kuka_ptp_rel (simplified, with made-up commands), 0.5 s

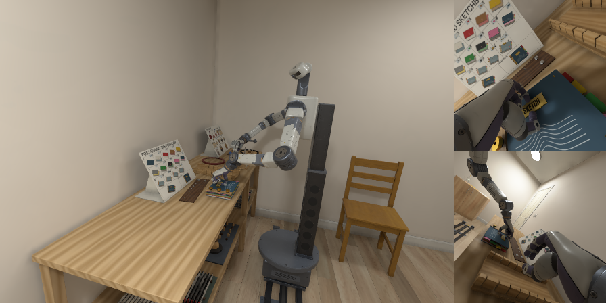R joints 61 48 -99 95 4 27 53, 479 -39 161, 12 64 -76, 13 75 65, 14, tips 15 32 124, 24 62 125, 7 61 125, -10 40 66, -21 39 59. L joints -1 52 -27 105 22 -47 40, 470 341 31, 0 0 -100, -100 -2 0, 11, tips 19 -29 107, 18 -65 108, 6 -45 63, -10 -42 56, -22 -41 51. Torso joints 798. Base. Camera 41 1583 590, 29 -93 -25, -95 -31 5

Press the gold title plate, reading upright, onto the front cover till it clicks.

R: PTP_REL {A1 0.23, A2 -0.53, A3 -0.18, A4 -0.74, A5 0.01, A6 0.20, A7 0.37}
R: GRIP(14.2)
L: PTP_REL {A1 0.59, A2 -1.40, A3 -0.83, A4 -2.97, A5 -0.29, A6 1.79, A7 -0.98}
L: GRIP(0.0)
